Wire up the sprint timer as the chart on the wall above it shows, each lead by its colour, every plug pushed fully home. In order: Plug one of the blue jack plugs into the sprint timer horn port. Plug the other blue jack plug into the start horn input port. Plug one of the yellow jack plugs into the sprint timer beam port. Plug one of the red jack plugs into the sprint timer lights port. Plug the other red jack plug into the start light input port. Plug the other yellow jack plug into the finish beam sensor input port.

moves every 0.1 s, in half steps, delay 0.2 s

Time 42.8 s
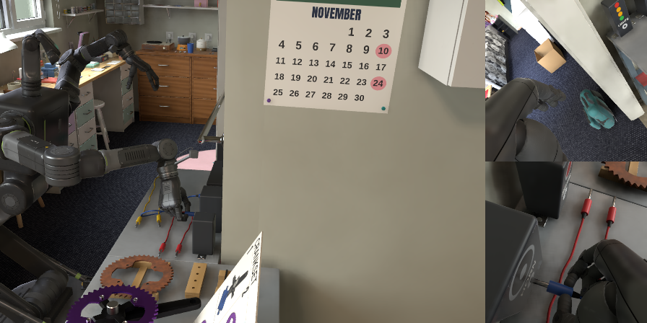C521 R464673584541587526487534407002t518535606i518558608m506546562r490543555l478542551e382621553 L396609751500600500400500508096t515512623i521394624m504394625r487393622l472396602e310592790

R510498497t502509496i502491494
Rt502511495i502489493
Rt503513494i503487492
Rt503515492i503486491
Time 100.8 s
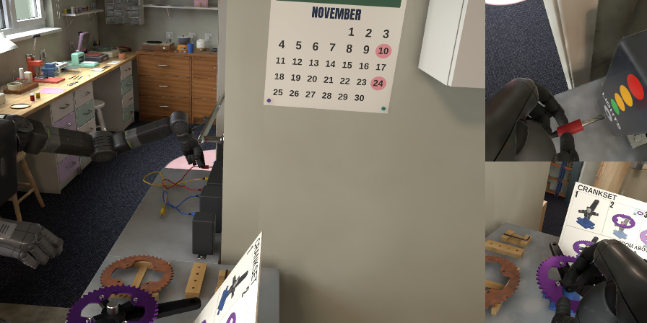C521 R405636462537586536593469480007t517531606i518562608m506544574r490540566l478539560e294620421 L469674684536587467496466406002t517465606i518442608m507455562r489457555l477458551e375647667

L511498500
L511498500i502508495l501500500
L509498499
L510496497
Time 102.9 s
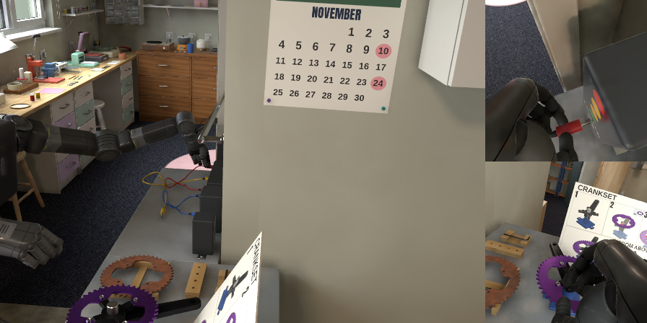C521 R405635463537586536593469480007t517531606i518562608m506544574r490540566l478539560e294620421 L474673684536587467496466406001t516464606i518442607m507455562r489457555l478458551e380644663

L503504499
L502504501
L502504501
L503502503
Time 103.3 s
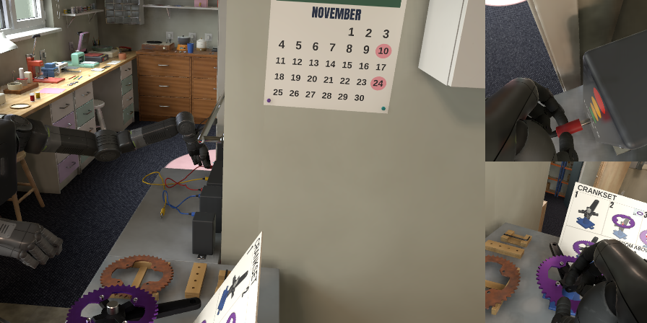C521 R405635462537586536593469480007t517531606i518562608m506544574r490540566l478539560e294620421 L474674684537587467496466406001t517464605i518442607m507455562r489457555l478458551e380645663

L502502505
L502500505
L503498503
L501496503
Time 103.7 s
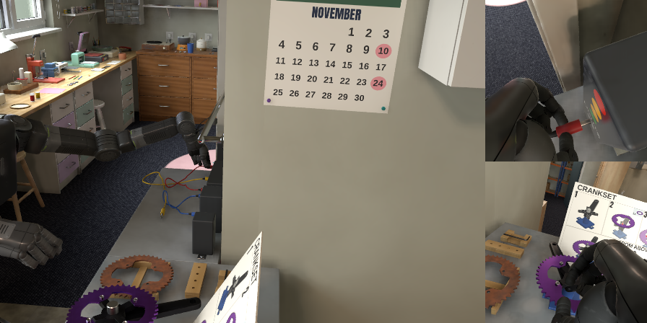C521 R405636462537586536593469480007t517531606i518562608m506544574r490540566l478539560e294620421 L474674684537587467496466406001t516465606i518442607m507455562r489457555l478458551e380644663

L502496501
L501498498
L501500498
L501500498500500500500
hold
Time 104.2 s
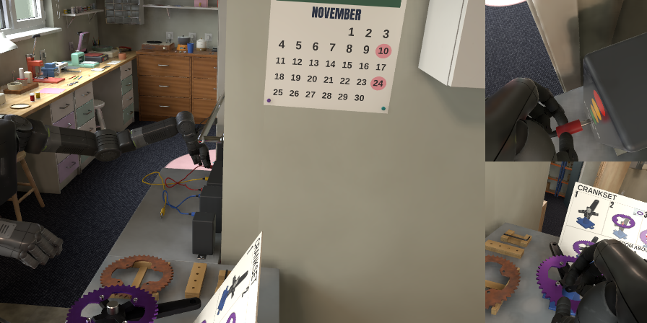C521 R405635462537586536593469480007t517531606i518562608m506544574r490540566l478539560e294620421 L474673684537587467496466406001t516464606i518442607m507455562r489457555l478458551e380644663

hold
L507500499
L512500498
L518500499
L520500498
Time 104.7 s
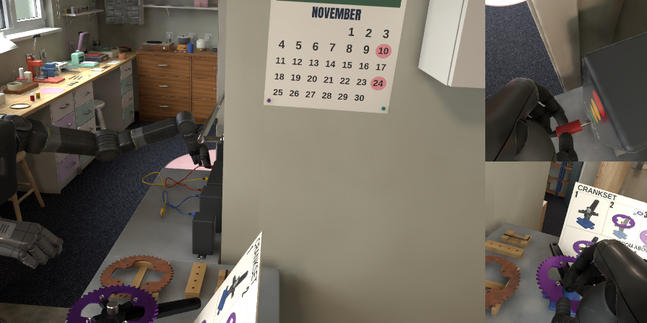C521 R405635462537586536593469480007t517531606i518562608m506544574r490540566l478539560e294620421 L474674684536587467496466406001t516464606i518442607m507455562r489457555l478458551e381644662

L525500497
L528500496
L529500497
L529500497
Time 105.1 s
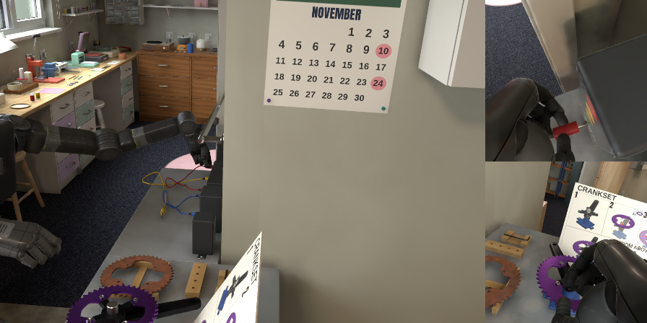C521 R405635462537586536593469480007t517531606i518562608m506544574r490540566l478539560e294620421 L475673684536587467497466406001t512464605i518442607m507455562r489457555l478458551e382643661

L525502497
hold
hold
L507500499t506487494i502512493
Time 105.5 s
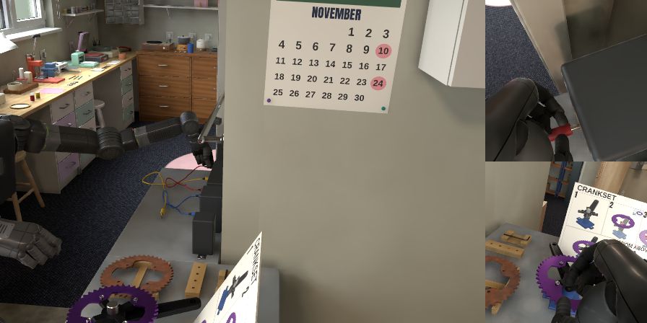C521 R405635462537586536593469480007t517531606i518562608m506544574r490540566l478539560e294620421 L478673684536587467497466406001t511464604i518442607m507455562r489457555l478458551e384641659

L500500500500500500500t502496498i501505498
L497500501t500501500i500500499
L497500501t500502500i500499500
L496500500t500503500i500499500
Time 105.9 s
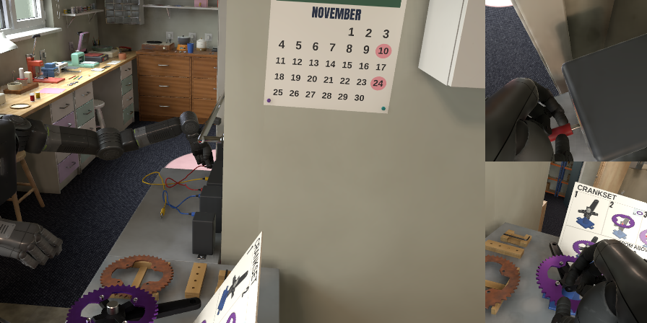C521 R405636462537586536593469480007t517531606i518562608m506544574r490540566l478539560e294620421 L477673684537587468497466406001t511465605i518441608m507455562r489457555l478458551e383642660

L491500501t500503500i500498500
L487500501
L485498500
L485498500t501500500i500498500m500501502r500501501l500501501
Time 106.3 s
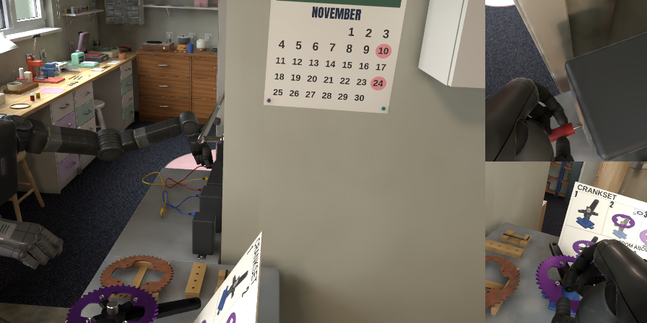C521 R406636462537586536593469480007t517531606i518562608m506544574r490540566l478539560e294620421 L477674684536587467497466406006t511468605i518440608m507455562r489457555l478458551e383643661

L488498502t502499501m500501504r500501502
L493498501t504500501m500502507r500502506l501502505
Lt504500501m500501507r500501504l501500504
Lt504501501l501501503
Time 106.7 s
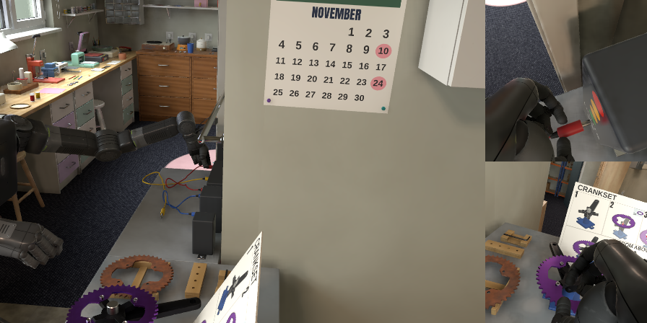C521 R405635462537586536593469480007t517531606i518562608m506544574r490540566l478539560e294620421 L474673684536587467497466406006t512468605i518438608m507456565r490458557l478459552e380644663

Lt502500500r500500502l500500502
hold
Lt501495500i500505500m499500504r500501505l501501504
hold
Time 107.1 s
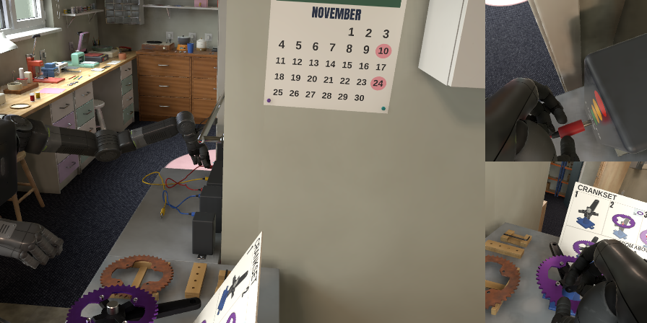C521 R405636462537586536593469480007t517531606i518562608m506544574r490540566l478539560e294620421 L474673684536587467497466406006t516469606i518437608m507457571r490459562l478460556e380644663

Lt501500500i500505500
Li500501500
Lt501495497i501506496m500500499r500500499l500500499
Lt502486493i503512492m500500497r500500497l500500497
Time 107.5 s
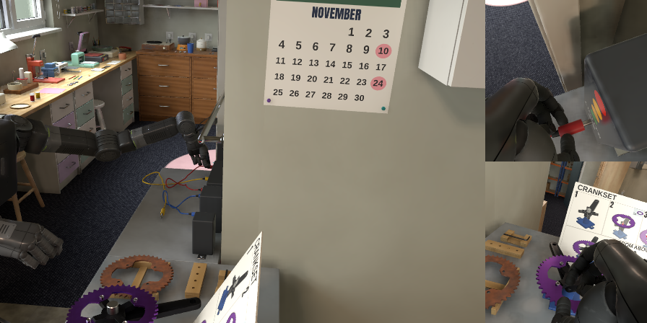C521 R405636462537586536593469480007t517531606i518562608m506544574r490540566l478539560e294620421 L474673684536587467497466406003t517467606i518441608m506457574r490460566l479461559e380644663

Lt502482490i503516490l501500497
Lm500500497r500500497
Lt502483491i501516491m500500497r500500497l501499497
Li502516490m501500497
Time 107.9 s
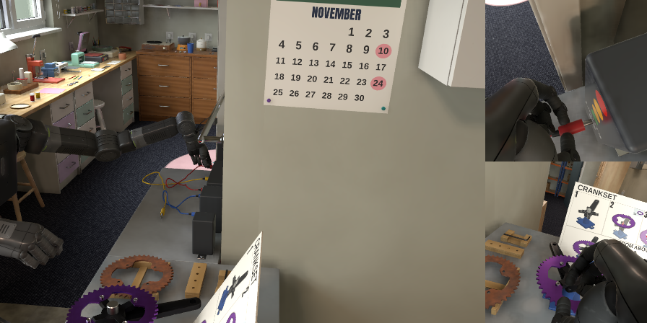C521 R405636462537586536593469480007t517531606i518562608m506544574r490540566l478539560e294620421 L474673684536587467497466406001t518465606i520442607m506457571r490460563l479461557e380644663

Lm501500497r500500497
Lt503483490m500500497r500499497l500500498
hold
Lm500500497r500499498l500499498
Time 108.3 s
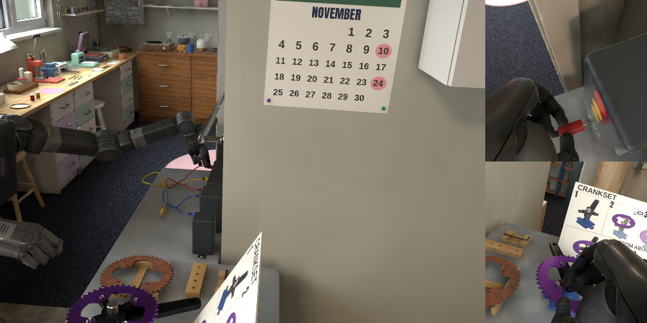C521 R405636462537586536593469480007t517531606i518562608m506544574r490540566l478539560e294620421 L474673684536587467497466406000t517465606i518443608m507457567r490460559l479460554e380644663

hold
hold
L499500502m500499498r500499499l500499499
hold
hold
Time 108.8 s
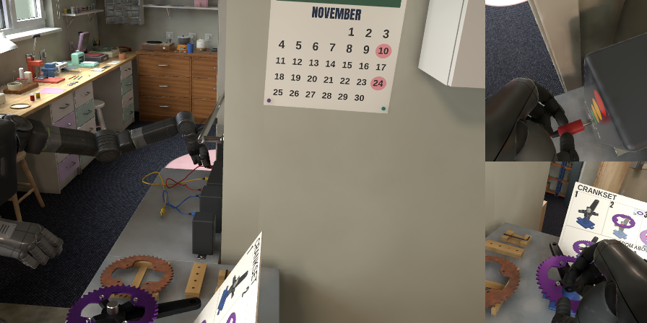C521 R405636462537586536593469480007t517531606i518562608m506544574r490540566l478539560e294620421 L474673684536587467497466406001t517465606i518443608m507456563r490458557l478458551e380644663

Lm500499499r500499499
L502500501
L504500502
hold
L506500502
L506500500
L506500500
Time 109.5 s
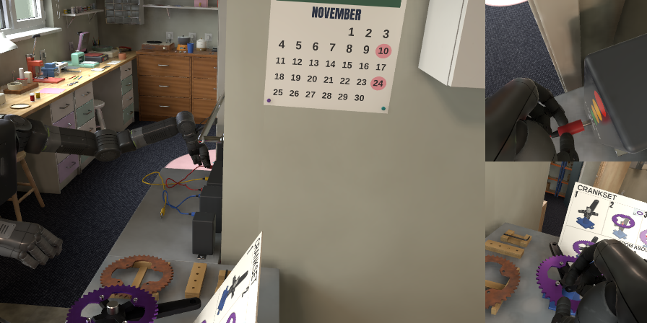C521 R405635462537586536593469480007t517531606i518562608m506544574r490540566l478539560e294620421 L474673684536587467497466406001t517465606i518443608m507455562r490458556l478458551e380644663

L506500500
L508500501
hold
L513500499
L520500499
L524500499
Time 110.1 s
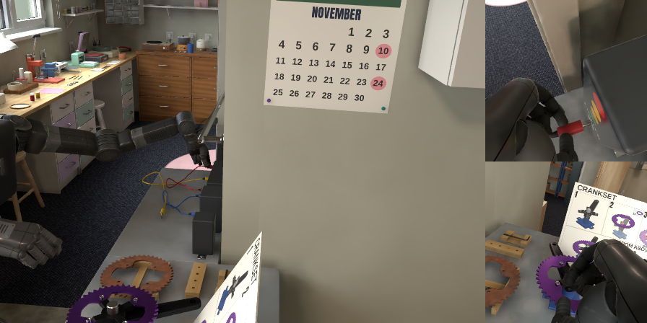C521 R405635462537586536593469480007t517531606i518562608m506544574r490540566l478539560e294620421 L474673684536587467497466406001t516465606i518443608m507455562r490458556l478458551e381644662

L527500498
L529500499
L530500499
hold
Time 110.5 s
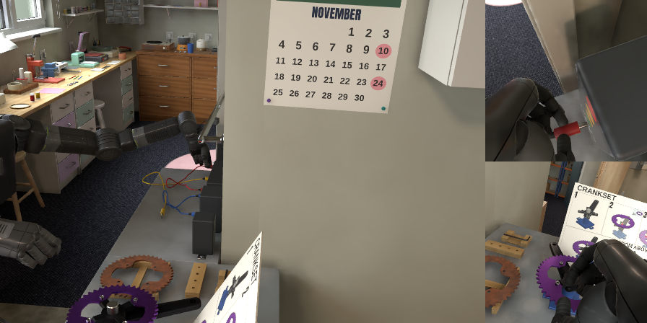C521 R405635462537586536593469480007t517531606i518562608m506544574r490540566l478539560e294620421 L476673684536587468497466406001t513465605i518443608m507455562r490458556l478458551e383642660

hold
L517500500
hold
hold
L508500501t504491496i502509495
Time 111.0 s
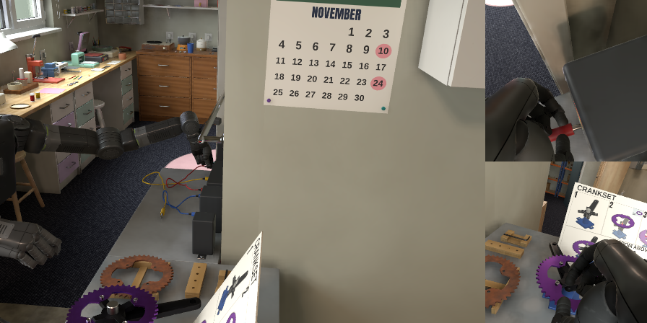C521 R405635462537586536593469480007t517531606i518562608m506544574r490540566l478539560e294620421 L477673684536587468498466406001t512465605i518443607m507455562r490458556l478458551e384641659

L499500502500500500500t501500500i500501500
L497500503t500501500i500499500
Lt500502501i500498500
L496500500t500503501
L493500501t500503501i500498500
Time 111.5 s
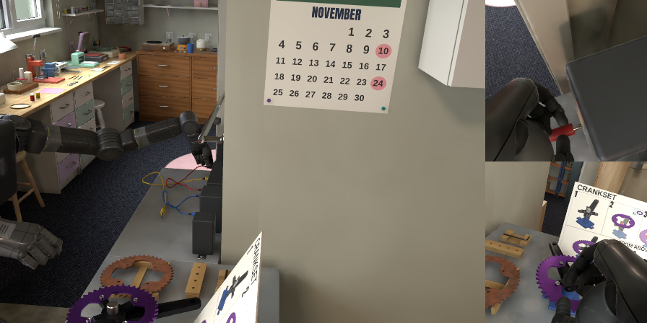C521 R405636462537586536593469480007t517531606i518562608m506544574r490540566l478539560e294620421 L477673684537587468498467406003t512466605i518441608m507455562r490458556l478458551e383642660

L488500502t500502500
L488498502t500501499
L487498501t500501498
L489498500t500500498
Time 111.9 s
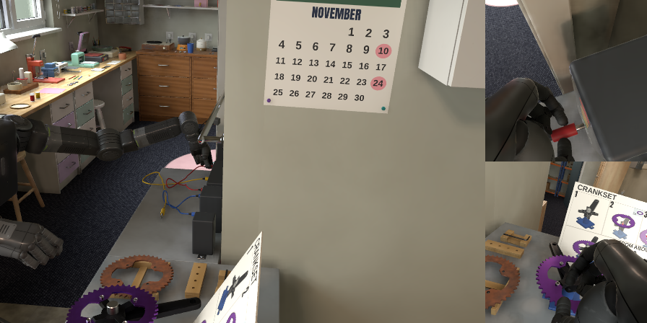C521 R406636462537586536593469480007t517531606i518562608m506544574r490540566l478539560e294620421 L476673684536588468498466406007t512469606i518440608m507455562r490458556l478458551e382643661

hold
Lt500499500
hold
hold
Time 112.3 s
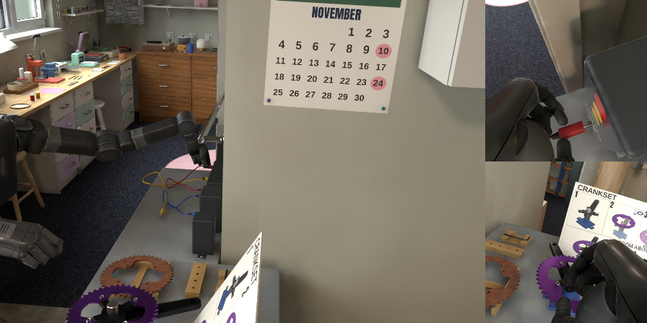C521 R405635462537586536593469480007t517531606i518562608m506544574r490540566l478539560e294620421 L474673684536588468498466406007t512470604i518439608m507455562r490458556l478458551e380644662

hold
Lt506502502i500503500m500502512r500502510l501503508
Li500505500
Li500505500
Li500505500
Li501505500
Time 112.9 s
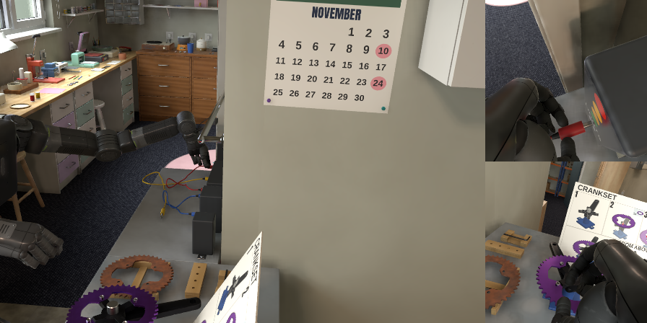C521 R405636462537586536593469480007t517531606i518562608m506544574r490540566l478539560e294620421 L474674684536588468498466406006t517471606i518442608m507457573r490460565l479461558e380644662

Lt500493497i501506496m500499499r500500499
Lt501486494i502511492m500500497r500500497l500499498
Lt502481491i504515488l501500497
Lm500500497r500500497l501500497
Lt501483491i501519487m500500497r500500497l501500498
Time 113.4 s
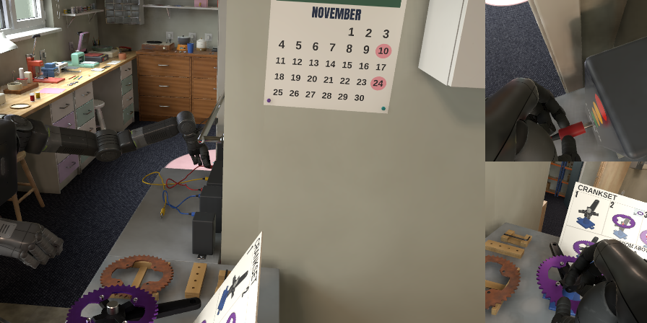C521 R405635463537586536593469480007t517531606i518562608m506544574r490540566l478539560e294620421 L474674684536588468498466406002t518468606i520445608m507456573r490460565l479461559e380644662

Lm500500497r500500497l500500498
Lm500500497r500500497l500500498
hold
Lt503483490m500500497r500499497l500499498
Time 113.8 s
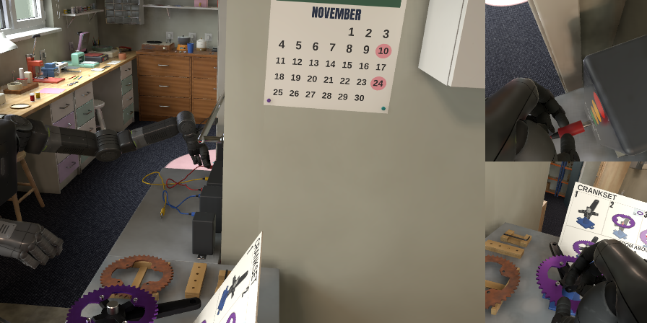C521 R405636462537586536593469480007t517531606i518562608m506544574r490540566l478539560e294620421 L474673684536588468498466406001t517467606i519444608m507457569r490460561l479461555e380644662

hold
L502500501m500500497l500499498
Lm500499498r499499498
L504498502
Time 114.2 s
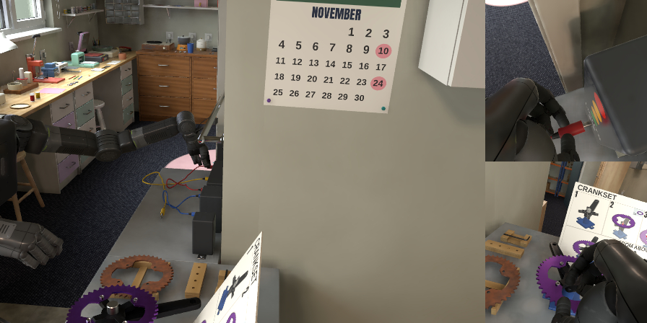C521 R405636462537586536593469480007t517531606i518562608m506544574r490540566l478539560e294620421 L474673684536588468498466406001t517467607i519445609m507457565r490459558l479460552e380644662

L506500500
Lm500499499r500499499l500499499
L506500500
hold
L506500500
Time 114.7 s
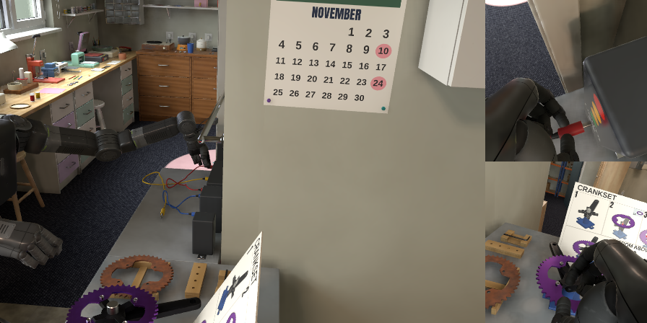C521 R405635462537586536593469480007t517531606i518562608m506544574r490540566l478539560e294620421 L474673684536588468498466406002t517466607i519444609m507455563r490458556l478459551e381644662

L509500499
L511500500
L516500498
L520500498
L525500497
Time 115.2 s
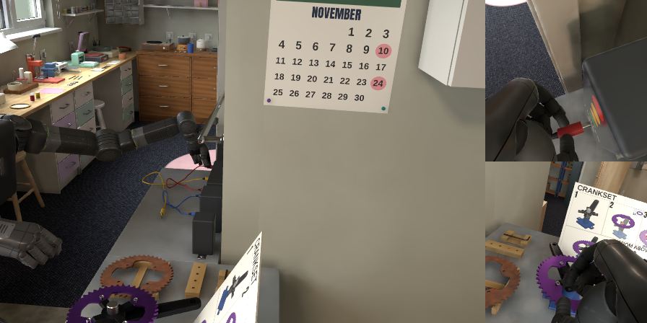C521 R405635462537586536593469480007t517531606i518562608m506544574r490540566l478539560e294620421 L474673684536588468498466406002t516466606i519444609m507455563r490458556l478459551e381644662

L529500499
L531500498
L529500497
hold
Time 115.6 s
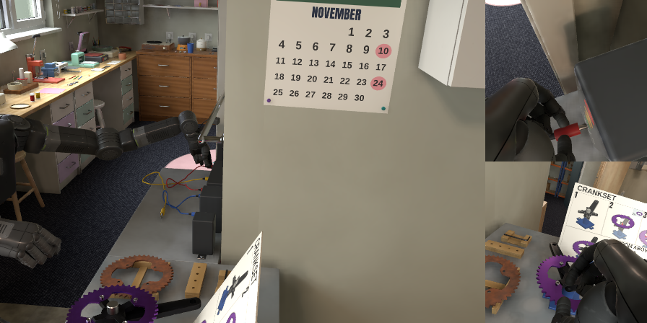C521 R405635462537586536593469480007t517531606i518562608m506544574r490540566l478539560e294620421 L476673684536588468498466406001t512466606i518444609m507455563r490458556l478459551e383642660

L518502499
hold
hold
L512500498
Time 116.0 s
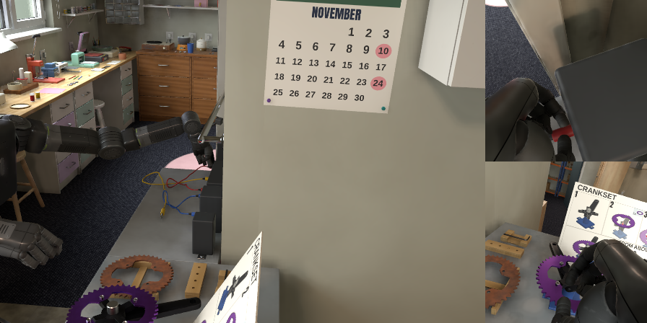C521 R405635462537586536593469480007t517531606i518562608m506544574r490540566l478539560e294620421 L479673684536588468498466406001t513466606i519444609m507455563r490458556l478459551e385640658

L516500498
hold
hold
hold
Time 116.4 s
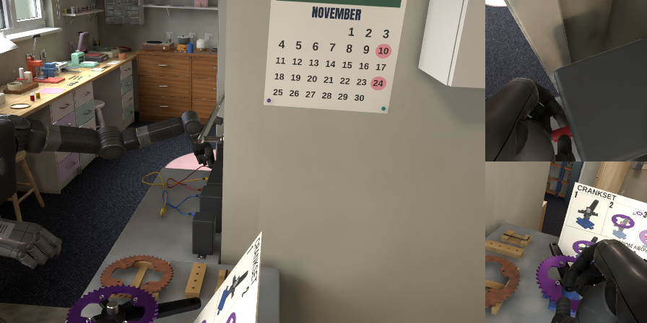C521 R405635462537586536593469480007t517531606i518562608m506544574r490540566l478539560e294620421 L479673684536588468498466406001t513466606i519444609m507455563r490458556l478459551e386640657

L508500501500500500500t505487494i503514491
L501500503t502495498i501505497
Lt500501500i500499500
L502500501t500502500
L499494502t501503500i500499500
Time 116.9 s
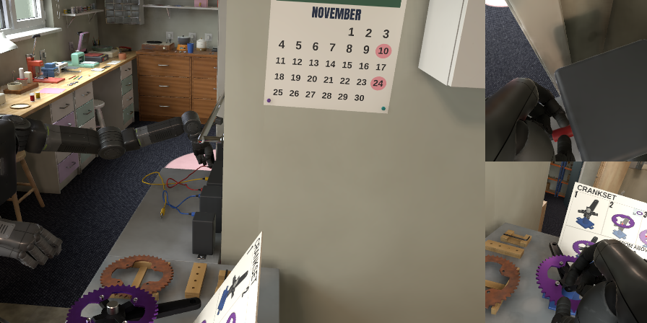C521 R405635462537586536593469480007t517531606i518562608m506544574r490540566l478539560e294620421 L479673684536588468498467406002t513466606i518444609m507455563r490458556l478459551e386640658

L493486501500502500500t501503500i500498500e493494512
L478470495501508498500t500504501i499496499
L459460483502518496500t500502500m500500501
L439456464505532493500t502500500i499496499m500501505r500502503l501502502
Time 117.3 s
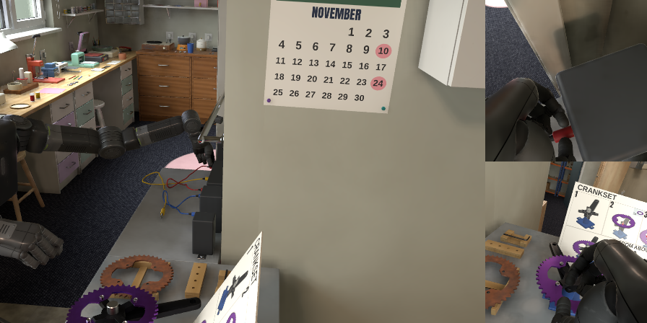C521 R406636462536586536593469480007t517531606i518562608m506544574r490540566l478539560e294620421 L477671684536588468496467406007t513470606i518441609m507455563r490458556l478459551e383640661

L426458444506544491500t504498500m500500506r500502506l500502505
L425468420506552490500i500499500m500500506r500501505l500501504
L434480402506556490500m499500506r500500503l500500503
L447494387508556490500r500500502l500499503
